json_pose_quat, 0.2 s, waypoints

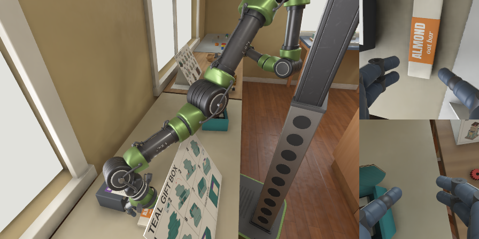R 436 -221 1052, 55 14 -82, 26 -97 0, 46, tips 0 -32 145, 12 31 146, -12 31 147. L 247 691 903, 18 -5 -98, -91 -38 -15, 52, tips 0 34 145, 12 -34 146, -12 -34 147. Base. Camera -80 925 1554, 47 -67 -57, -83 -56 -3
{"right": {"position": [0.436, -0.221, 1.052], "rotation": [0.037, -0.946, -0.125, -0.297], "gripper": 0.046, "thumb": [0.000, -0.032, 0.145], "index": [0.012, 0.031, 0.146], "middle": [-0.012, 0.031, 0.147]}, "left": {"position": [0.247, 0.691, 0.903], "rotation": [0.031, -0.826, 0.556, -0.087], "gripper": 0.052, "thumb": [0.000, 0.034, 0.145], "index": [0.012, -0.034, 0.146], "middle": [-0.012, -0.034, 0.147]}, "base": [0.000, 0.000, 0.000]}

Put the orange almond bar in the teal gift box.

{"right": {"rotation": [0.036, -0.945, -0.123, -0.300], "index": [0.012, 0.030, 0.147], "middle": [-0.012, 0.030, 0.147]}, "left": {"position": [0.251, 0.691, 0.873], "rotation": [0.034, -0.826, 0.556, -0.086], "thumb": [0.000, 0.035, 0.146], "middle": [-0.012, -0.035, 0.146]}, "base": [0.000, 0.001, 0.000]}
